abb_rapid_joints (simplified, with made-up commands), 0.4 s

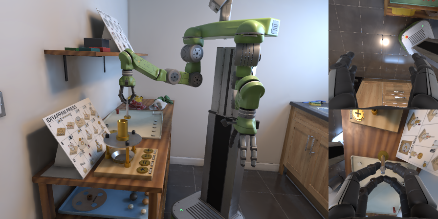R joints 7 -7 92 33 108 161 128, 517 -255 1106, 1 0 -100, 89 -46 1, 6, tips 18 -11 146, 18 11 146, -18 6 145, -18 -5 145. L joints 38 -34 84 66 66 -155 81, 358 410 1020, 0 0 -100, -61 -79 0, 126, tips 18 74 147, 18 -74 146, -18 -74 147, -18 74 147. Torso joints 807. Base. Camera 1027 808 1378, -57 -78 -26, -81 58 4
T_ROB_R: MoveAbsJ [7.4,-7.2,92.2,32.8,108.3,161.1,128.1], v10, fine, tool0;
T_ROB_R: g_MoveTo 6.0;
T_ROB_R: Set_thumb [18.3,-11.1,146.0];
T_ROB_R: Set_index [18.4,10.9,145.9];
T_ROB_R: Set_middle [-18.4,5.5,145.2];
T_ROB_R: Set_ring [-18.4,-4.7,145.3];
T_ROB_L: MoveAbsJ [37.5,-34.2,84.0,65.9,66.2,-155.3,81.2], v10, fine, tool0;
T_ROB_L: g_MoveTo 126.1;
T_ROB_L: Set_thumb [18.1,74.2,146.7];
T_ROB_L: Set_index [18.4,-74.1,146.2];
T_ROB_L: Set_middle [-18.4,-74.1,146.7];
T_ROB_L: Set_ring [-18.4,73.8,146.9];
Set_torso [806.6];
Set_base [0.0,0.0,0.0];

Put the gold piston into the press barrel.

T_ROB_R: MoveAbsJ [7.5,-7.4,92.3,32.8,109.0,160.5,128.6], v20, fine, tool0;
T_ROB_R: g_MoveTo 0.0;
T_ROB_R: Set_thumb [18.3,4.0,138.9];
T_ROB_R: Set_index [18.4,-11.6,134.8];
T_ROB_R: Set_middle [-18.4,-14.8,134.1];
T_ROB_R: Set_ring [-18.4,15.7,133.8];
T_ROB_L: MoveAbsJ [37.6,-34.3,83.9,65.9,65.8,-154.9,80.8], v20, fine, tool0;
T_ROB_L: g_MoveTo 125.9;
T_ROB_L: Set_thumb [18.1,74.2,146.3];
T_ROB_L: Set_index [18.4,-74.6,146.0];
T_ROB_L: Set_middle [-18.4,-74.4,146.8];
T_ROB_L: Set_ring [-18.4,73.6,146.9];
Set_torso [814.6];
Set_base [0.0,0.1,0.0];
